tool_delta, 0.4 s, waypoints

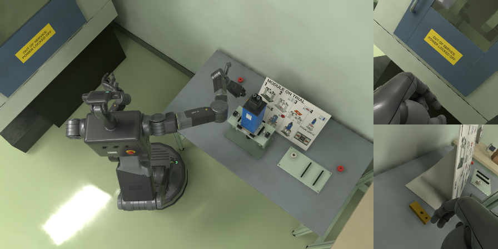R 125 1935 992, 11 99 10, 87 -5 -49, 46, tips 15 16 124, 24 77 125, 6 77 125, -10 41 66, -21 39 59. L -663 1747 1059, -3 24 97, 100 1 2, 3, tips 15 -33 124, 16 -60 125, 6 -44 74, -10 -40 66, -22 -39 59. Base. Camera 2026, -10 92 37, 99 10 0

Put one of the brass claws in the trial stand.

R520581552498505541499t500500500i500501500m500500500r500499500l500500500 L500500500500500500499t500500500i500500500m500500500r500500500l500500500
